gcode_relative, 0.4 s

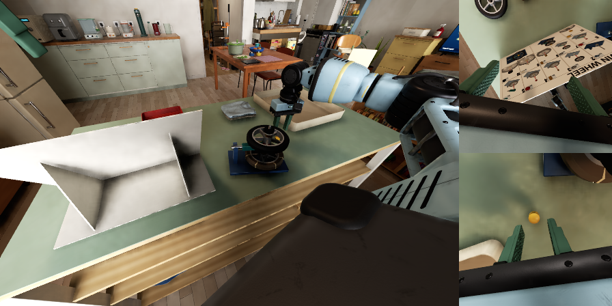R 513 -542 66, 0 1 -100, 36 93 1, 38. L 638 63 390, 18 -22 -96, -77 -64 0, 110. Base. Camera 202 -49 429, 59 -43 -68, -59 -81 0

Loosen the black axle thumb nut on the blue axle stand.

T1 G91 G1 X-13.8 Y35.0 Z76.1 A0.0 B-0.3 C-7.3 S45.7
